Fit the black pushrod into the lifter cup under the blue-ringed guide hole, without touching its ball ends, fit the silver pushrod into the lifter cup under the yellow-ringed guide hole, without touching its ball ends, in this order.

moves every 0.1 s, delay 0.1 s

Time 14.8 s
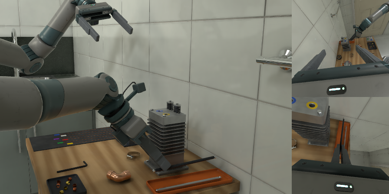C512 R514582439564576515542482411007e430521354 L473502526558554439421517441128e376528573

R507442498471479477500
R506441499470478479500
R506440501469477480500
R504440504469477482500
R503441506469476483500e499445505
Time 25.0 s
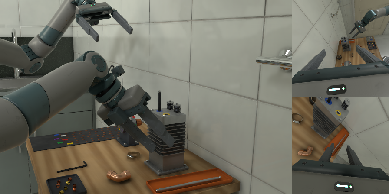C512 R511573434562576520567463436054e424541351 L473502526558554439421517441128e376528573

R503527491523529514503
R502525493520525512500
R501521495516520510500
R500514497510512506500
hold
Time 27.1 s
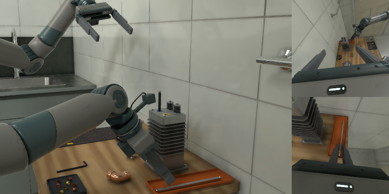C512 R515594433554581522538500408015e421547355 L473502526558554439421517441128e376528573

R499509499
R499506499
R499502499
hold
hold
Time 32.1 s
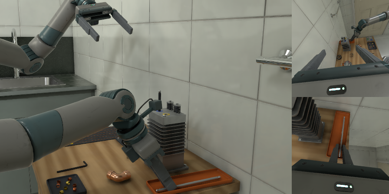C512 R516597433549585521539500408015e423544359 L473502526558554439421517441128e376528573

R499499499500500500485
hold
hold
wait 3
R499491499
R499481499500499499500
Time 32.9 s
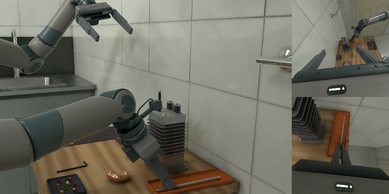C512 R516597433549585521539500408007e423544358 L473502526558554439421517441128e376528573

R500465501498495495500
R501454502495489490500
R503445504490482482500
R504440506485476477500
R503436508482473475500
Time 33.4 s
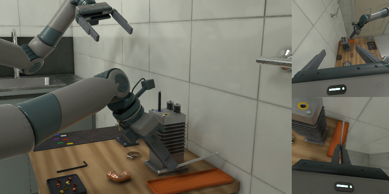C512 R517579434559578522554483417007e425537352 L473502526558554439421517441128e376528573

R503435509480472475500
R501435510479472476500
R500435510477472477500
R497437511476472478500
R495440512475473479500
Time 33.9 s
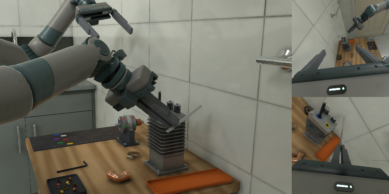C512 R518551439574562528567439457007e430520345 L473502526558554439421517441128e376528573

R493444512475473480500
R492447513474473480500
R491451513473472480500
R489455514473472481500
R489459513473472481500
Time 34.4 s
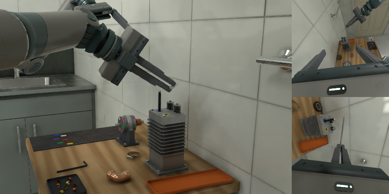C512 R515530444578552536551415512007e431500341 L473502526558554439421517441128e376528573

R488463513473472482500
R488467513473472481500
R488471513472473481500
R488475513472473481500
R489479513472473481500
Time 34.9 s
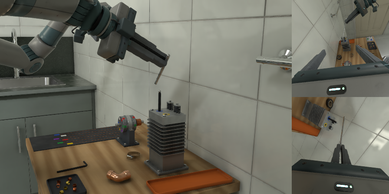C512 R511516450574548547512422561007e429480339 L473502526558554439421517441128e376528573

R491483512472473481500
R492487511472474481500
R494490510471475481500
R496493510471475480500
R498496509470476480500
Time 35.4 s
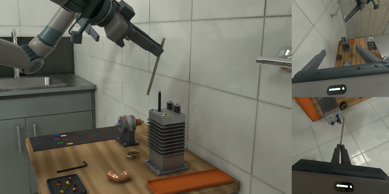C512 R508511456568550554465457583007e425463344 L473502526558554439421517441128e376528573

R500498507470478480500
R501500506474482482500
R501501504479487486500
R500502502487493491500
R499500500494497496500
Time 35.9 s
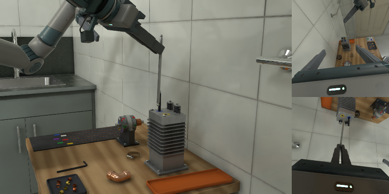C512 R509512459567553552439499579007e421452353 L473502526558554439421517441128e376528573

hold
hold
hold
R503502503
R507504507
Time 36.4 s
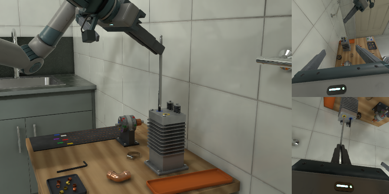C512 R510512459567553552438500579007e421452353 L473502526558554439421517441128e376528573

R510507509
R509506508
R506507506
R504506503
R501507501
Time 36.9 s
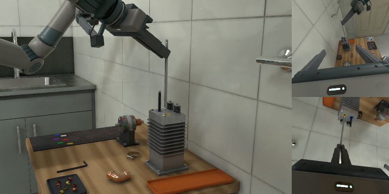C512 R514515462567553552438500579007e423456358 L473502526558554439421517441128e376528573

R500507500
R499507499
R498508499
R498509499
R498511499
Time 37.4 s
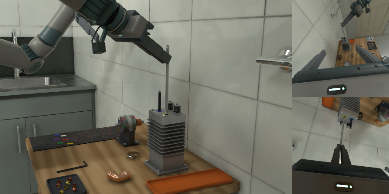C512 R514519463567553552438500579007e424459358 L473502526558554439421517441128e376528573

R498515499
R498520499
R498526499
R498531499
R498535499
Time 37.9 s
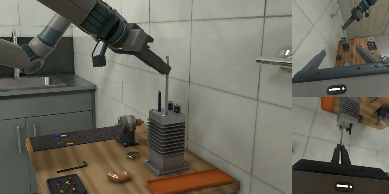C512 R514529462567553552438500579007e427466357 L473502526558554439421517441128e376528573

R498538499
R499537499
R498535500
R499529500
R498524500e503520503
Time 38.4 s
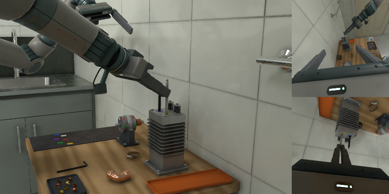C512 R514544463567553552438500579007e431480356 L473502526558554439421517441128e376528573

R498519499
R498515499
R498512499
R499509499
hold
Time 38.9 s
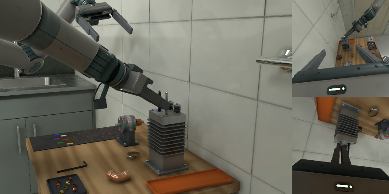C512 R514551463567553552438501579007e431486356 L473502526558554439421517441128e376528573

hold
hold
hold
R499501499500500501513
R498499498
R495495496
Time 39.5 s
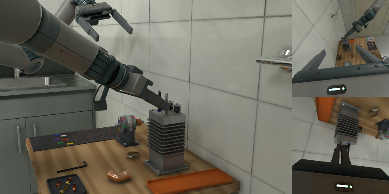C512 R514552463567553552438500579020e432487356 L473502526558554439421517441128e376528573

R489489492
R481484486
R475480481
R470476476
R467474474
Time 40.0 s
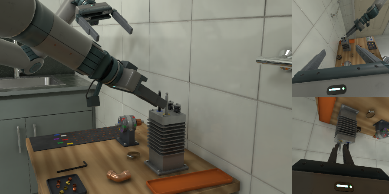C512 R508547458567553552438500579020e430481347 L473502526558554439421517441128e376528573

R468475475
R472478478500500500540
R479483484500500500540
R485487489500500500540
R491493494500500500520
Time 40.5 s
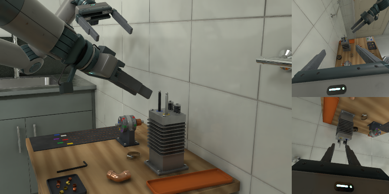C512 R497538449567553552439500579071e427474336 L473502526558554439421517441128e376528573

hold
hold
hold
hold
hold
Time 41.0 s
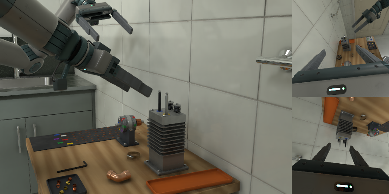C512 R495537448567553552439500579080e427474335 L473502526558554439421517441128e376528573

hold
hold
hold
hold
hold
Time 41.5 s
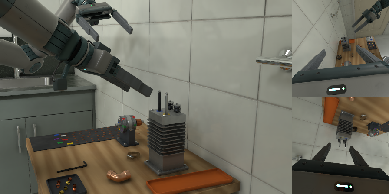C512 R495537448567553552439500579080e427474335 L473502526558554439421517441128e376528573

done
